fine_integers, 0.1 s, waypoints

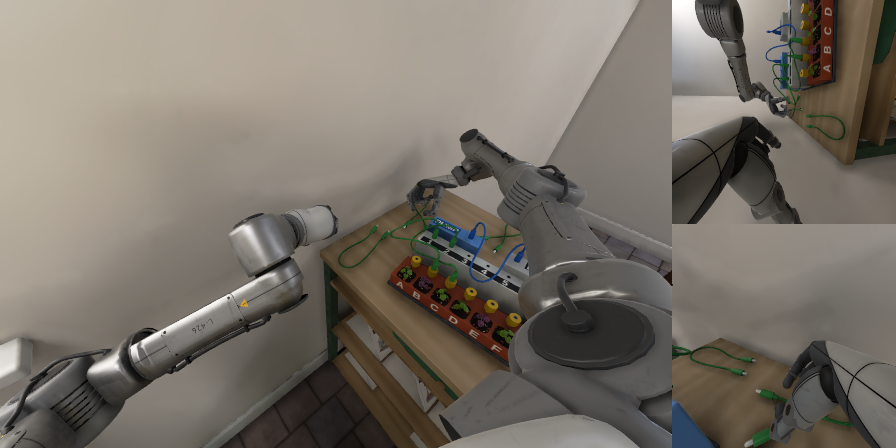R 598 -598 43, -23 51 -83, 91 42 1, 12, tips 16 31 122, 18 71 123, 7 47 80, -11 43 71. L 563 -211 174, 76 -12 -64, 11 99 -5, 74, tips 9 10 133, 16 -113 134, 7 -47 81, -11 -44 71. Base. Head -28 42. Camera 129 -44 606, 65 -35 -67, -47 -88 0
59764,-59782,4260,-14069,-21971,-4422,1211,1645,3090,12209,1800,7115,12345,692,4727,8028,-1067,4327,7119,56254,-21053,17443,978,22697,-1186,7392,873,1020,13298,1619,-11257,13412,673,-4727,8061,-1072,-4350,7099,0,0,0,-4949,7328

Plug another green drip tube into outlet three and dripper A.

59815,-57562,3286,-14146,-22000,-4418,1218,1628,3094,12183,1757,7104,12358,690,4744,8037,-1067,4340,6998,56297,-21119,17450,877,22701,-1180,7334,827,1021,13315,1650,-11193,13365,671,-4735,8061,-1074,-4364,7062,-3,-2,-3,-4925,7328
